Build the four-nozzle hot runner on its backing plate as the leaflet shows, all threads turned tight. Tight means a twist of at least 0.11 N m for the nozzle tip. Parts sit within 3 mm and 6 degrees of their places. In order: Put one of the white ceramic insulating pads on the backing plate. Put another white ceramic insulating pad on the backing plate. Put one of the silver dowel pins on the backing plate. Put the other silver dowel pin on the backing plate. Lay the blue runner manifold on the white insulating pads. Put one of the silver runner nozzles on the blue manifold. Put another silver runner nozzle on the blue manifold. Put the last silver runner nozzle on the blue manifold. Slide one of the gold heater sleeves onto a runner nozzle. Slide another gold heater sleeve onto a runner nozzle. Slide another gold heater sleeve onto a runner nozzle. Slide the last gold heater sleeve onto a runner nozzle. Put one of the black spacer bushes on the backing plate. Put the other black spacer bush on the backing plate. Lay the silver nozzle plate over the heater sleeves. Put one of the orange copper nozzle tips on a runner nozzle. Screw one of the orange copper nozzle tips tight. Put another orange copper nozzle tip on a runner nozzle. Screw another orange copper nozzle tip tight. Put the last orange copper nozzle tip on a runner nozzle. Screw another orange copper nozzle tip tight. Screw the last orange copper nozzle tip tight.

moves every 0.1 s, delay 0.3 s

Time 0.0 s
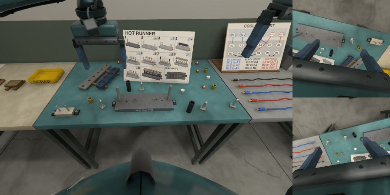C546 R575537322499600499400499497110e610489256 L465557338500600499400500497110e405512296

hold
B504499500
B513497500
B525494500
B537491500
B547488500
B555487500
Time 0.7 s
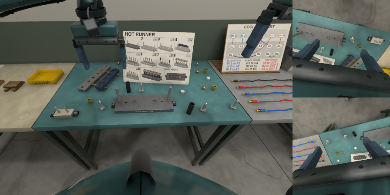C546 R575537322499600500400499497110e611489257 L465557339500600500400500497110e405512296

B559486499
B561485499
B560485500
B556487500
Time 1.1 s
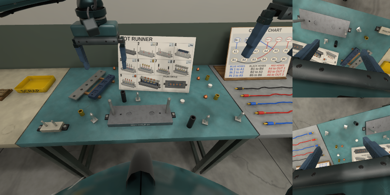C546 R575537322499600500400499497110e610489256 L465557338500600500400500497110e404512296

B549488500
B540490500
B530493500
B518496500
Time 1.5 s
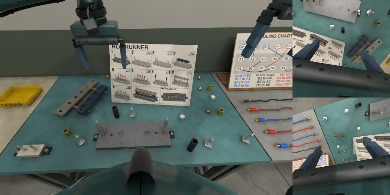C546 R575537322499600499400499497110e610488256 L465557338500600499400500497110e405512295

hold
hold
hold
hold
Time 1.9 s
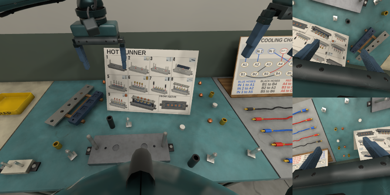C546 R575537322499600499400499497110e610488256 L465557338500600499400500497110e405512295

hold
hold
hold
hold
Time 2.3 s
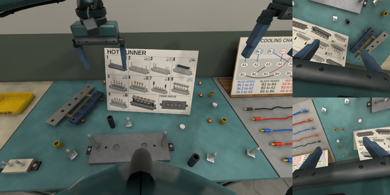C546 R575537322499600499400499497110e610488256 L465557338500600499400500497110e404512295

hold
R489504500500505500460 L488500493500495500460
R477508501500511500460e493496508 L476500484500490500460
R470515501500515500460e493498513 L467507479500485500460
R470523501500518500460e492498514 L465516478500482500460
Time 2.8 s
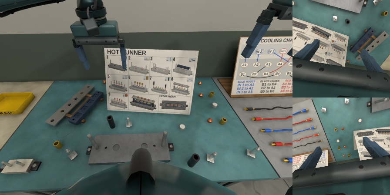C546 R575537322499600499400499498109e609488257 L465557338500600499400500496110e402512294

R471528501500519500460e493500516 L465521477500482500460
R471529501500519501464e495505520 L464522476500482500460
R471529501501519501500e496509522 L464522477499481500460
R472529500501519501500e495510523 L464522477499481500461
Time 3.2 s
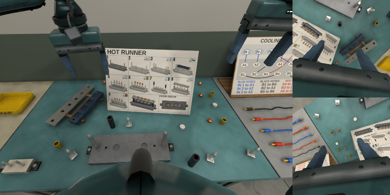C546 R562546322500600499402500522073e606487263 L451561329500600500404500473078e388516284

R474531501500519501500e494512524 L464522477500482500500
R476532501500520500500e494514525 L464522477500482500500
R479534500500520500500e495517525 L464522477500481500500
R483536500500519501500e496518523 L464522477500481500500
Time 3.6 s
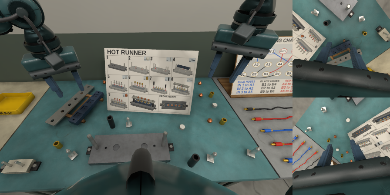C546 R551557323500600500411500546042e604490271 L437570320500600500413500450047e378521274

R488538500500519501500e494514520 L465522477499482500500
R491539500500519501500e491509517 L465522477499482500500
R495540500500519500500e490508515 L464522477500482501500
R498540500500519500500e494514515 L464522477500482501500
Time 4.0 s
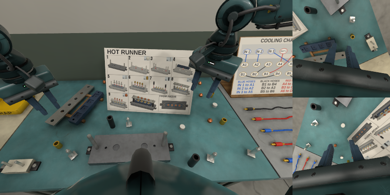C546 R542572323500600499428500569042e601497282 L421579310500600500431501428026e368529257

R499540500500519500500e498520516 L465522477500481500500
R500541500500519500500e496519516 L464522477500481500500
R500540499500519500500e493515515 L464522477499482500500
R500539499500519500500 L464522477499482500500
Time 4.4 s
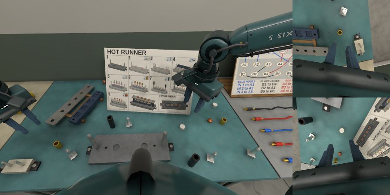C546 R540591323500600499454501589042e598504291 L404590298500600500456500410026e363540233

R500537500501518500500 L465523478500482501500
R500532500501516500500e496518511 L468523479500482501500
R500524500500512501500e502519507 L474522483500485500500
R500515500500507501500e501513504 L482518489500489500500
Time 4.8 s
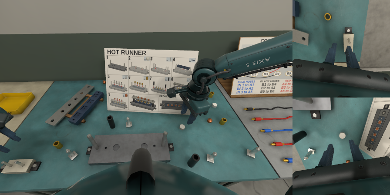C546 R540609323500600499481501598042e593511298 L388600288500600500483500401026e366546215

R500506500500503500500e500505502 L491510495500494501500
hold
L500500500
hold
